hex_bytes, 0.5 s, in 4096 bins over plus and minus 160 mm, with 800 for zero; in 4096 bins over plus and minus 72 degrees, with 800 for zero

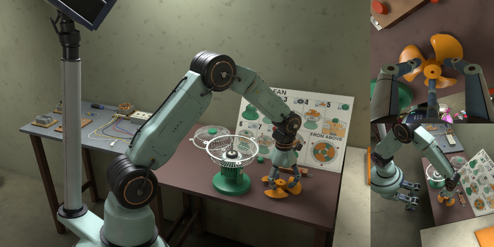R 311 769 1018, 0 100 0, 13 0 -99, 53, tips 0 -34 147, 30 17 147, -30 17 147. Base. Camera 797, -2 45 89, 100 5 0

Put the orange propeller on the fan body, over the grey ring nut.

800800800800800800D358008BC7DD7357887B98D67807BD800800800
